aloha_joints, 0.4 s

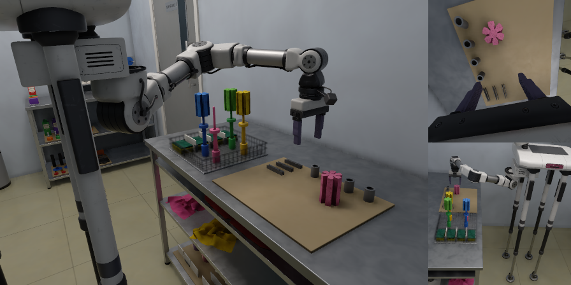R joints -31 108 91 99 74 87 23, 725 -169 180, 1 2 -100, -100 0 -1, 78. Torso joints 629. Base. Camera 66 -739 471, 47 81 -33, 85 -52 -5
[-0.540, 1.876, 1.593, 1.725, 1.284, 1.517, 0.395, 0.71, 0.629, 0.000, 0.000, 0.000]

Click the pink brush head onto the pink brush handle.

[-0.325, 1.829, 1.665, 1.628, 1.330, 1.475, 0.291, 0.71, 0.629, 0.000, 0.000, 0.000]
